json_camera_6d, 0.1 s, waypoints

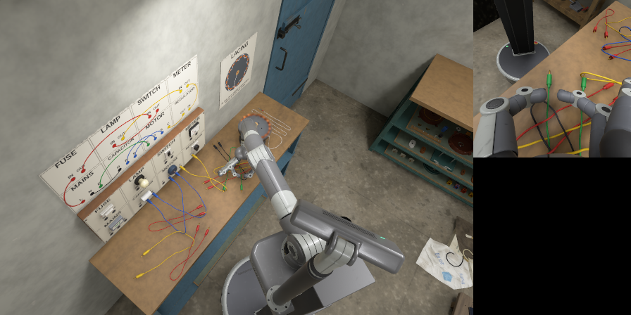R 28 109 1720, -13 98 17, -98 -10 -19, 16, tips 0 -21 158, 30 125 157, 0 19 160, -30 122 159. Base. Camera 2381, 7 -53 -85
{"arm": {"position": [0.028, 0.109, 1.720], "rotation": [0.166, 0.193, -0.967, -0.978, -0.096, -0.187], "gripper": 0.016, "thumb": [0.000, -0.021, 0.158], "index": [0.030, 0.125, 0.157], "middle": [0.000, 0.019, 0.160], "ring": [-0.030, 0.122, 0.159]}, "base": [0.000, 0.000, 0.000]}

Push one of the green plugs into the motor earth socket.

{"arm": {"position": [0.028, 0.117, 1.715], "rotation": [0.162, 0.204, -0.966, -0.978, -0.101, -0.185], "gripper": 0.016, "thumb": [0.000, -0.021, 0.158], "index": [0.030, 0.124, 0.157], "middle": [0.000, 0.019, 0.160], "ring": [-0.030, 0.126, 0.156]}, "base": [0.000, 0.000, 0.000]}
